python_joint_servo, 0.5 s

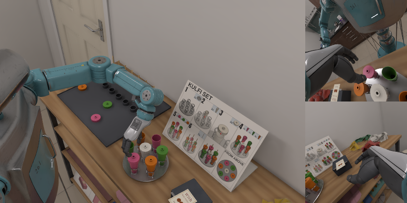R joints 33 80 -55 120 -11 -10 156, 479 -250 145, 31 84 -44, 94 -34 0, 29, tips 15 16 124, 15 77 125, 6 44 74. L joints 93 26 -86 78 123 -85 -80, 458 81 180, 0 0 -100, 64 77 0, 55, tips 16 -12 125, 21 -82 126, 4 -82 125. Torso joints 338. Base. Camera 463 -661 1083, 7 74 -67, 100 -9 1
right.servo_j([0.568, 1.401, -0.961, 2.101, -0.199, -0.180, 2.726])
right.gripper.move(0.029)
right.move_thumb(0.015, 0.016, 0.124)
right.move_index(0.015, 0.077, 0.125)
right.move_middle(0.006, 0.044, 0.074)
left.servo_j([1.628, 0.463, -1.504, 1.354, 2.155, -1.484, -1.392])
left.gripper.move(0.055)
left.move_thumb(0.016, -0.012, 0.125)
left.move_index(0.021, -0.082, 0.126)
left.move_middle(0.004, -0.082, 0.125)
torso.move(0.338)
base.move(0.000, 0.000, 0.000)

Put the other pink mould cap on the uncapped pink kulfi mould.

right.servo_j([0.575, 1.398, -0.967, 2.099, -0.194, -0.184, 2.721])
right.move_index(0.015, 0.078, 0.125)
left.servo_j([1.627, 0.461, -1.504, 1.350, 2.155, -1.486, -1.395])
left.move_thumb(0.016, -0.011, 0.125)
left.move_middle(0.004, -0.081, 0.125)
base.move(0.009, -0.005, 0.062)
